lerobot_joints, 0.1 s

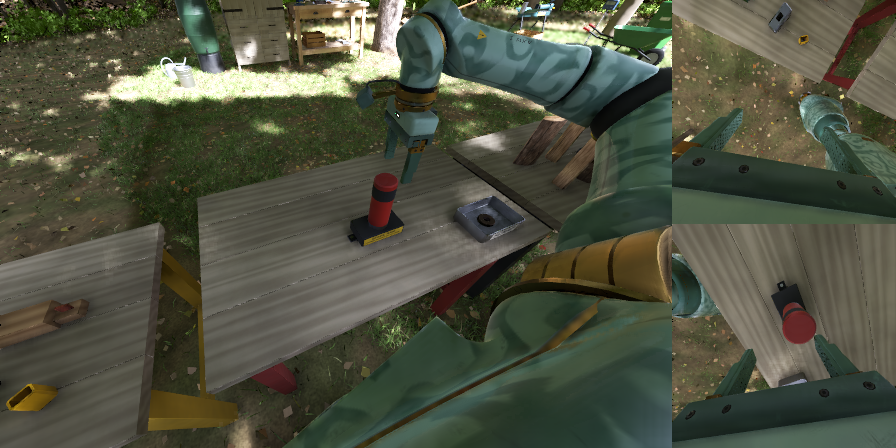R joints 122 76 -99 114 -123 122 107, 421 -387 254, 1 0 -100, 93 -37 1, 82. L joints 126 -8 64 96 -3 149 18, 332 482 446, 0 0 -100, 0 -100 0, 110. Torso joints 280. Base. Head -34 49. Camera 155 -44 532, 54 -37 -75, -56 -83 0
{"right_j1.pos": 121.8, "right_j2.pos": 76.4, "right_j3.pos": -99.2, "right_j4.pos": 113.8, "right_j5.pos": -122.8, "right_j6.pos": 122.4, "right_j7.pos": 107.1, "right_grip.pos": 74, "left_j1.pos": 125.9, "left_j2.pos": -8.2, "left_j3.pos": 64.4, "left_j4.pos": 96.3, "left_j5.pos": -2.9, "left_j6.pos": 149.1, "left_j7.pos": 18.0, "left_grip.pos": 100, "t1.pos": 280.0, "forward.pos": 0.0, "left.pos": 0.0, "turn_left.pos": 0.0, "pan.pos": -34.4, "tilt.pos": 48.8}

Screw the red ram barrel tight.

{"right_j1.pos": 126.5, "right_j2.pos": 82.8, "right_j3.pos": -98.7, "right_j4.pos": 125.5, "right_j5.pos": -122.8, "right_j6.pos": 128.8, "right_j7.pos": 82.4, "right_grip.pos": 80, "left_j1.pos": 126.0, "left_j2.pos": -8.2, "left_j3.pos": 64.4, "left_j4.pos": 96.4, "left_j5.pos": -2.9, "left_j6.pos": 149.1, "left_j7.pos": 18.0, "left_grip.pos": 100, "t1.pos": 279.8, "forward.pos": 0.0, "left.pos": -0.1, "turn_left.pos": 0.0, "pan.pos": -34.3, "tilt.pos": 48.8}
